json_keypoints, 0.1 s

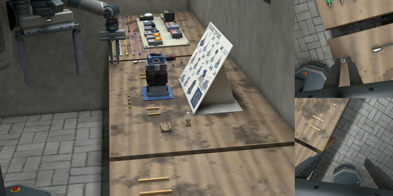R 732 -403 348, 0 0 -100, -64 -77 0, 128. L 273 696 25, 0 0 -100, 91 41 0, 20. Base. Camera 1492 -1371 734, -42 83 -36, 90 43 -6
{"right": {"points": [731.8, -403.7, 468.5, 779.3, -346.6, 348.7, 684.0, -459.9, 348.3]}, "left": {"points": [272.8, 696.3, 144.8, 291.0, 704.4, 24.8, 254.4, 688.0, 24.8]}, "base": [0.0, 0.0, 0.000]}

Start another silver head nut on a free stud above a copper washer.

{"right": {"points": [731.5, -404.0, 468.7, 779.1, -346.8, 348.9, 683.8, -460.1, 348.4]}, "left": {"points": [271.9, 695.7, 138.4, 290.2, 703.8, 18.4, 253.5, 687.3, 18.5]}, "base": [0.1, 0.1, 0.000]}
